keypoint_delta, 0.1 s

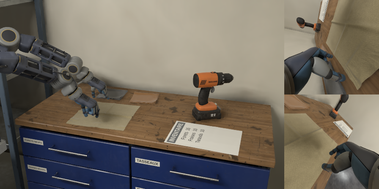R -229 642 1335, 3 98 20, 98 1 -19, 21, tips 12 16 104, 13 63 105, 6 36 62, -8 33 56. L -214 655 1583, 11 93 36, -96 1 27, 45, tips 13 1 105, 13 -76 107, 5 -37 62, -8 -33 55. Camera 1726, 0 38 93, 100 0 0

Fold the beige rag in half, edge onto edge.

R500501499497499502506499500t500500500i500499500m500500500r500500500 L502498500497499500505499498t500500499i499496499m500500500r500499501
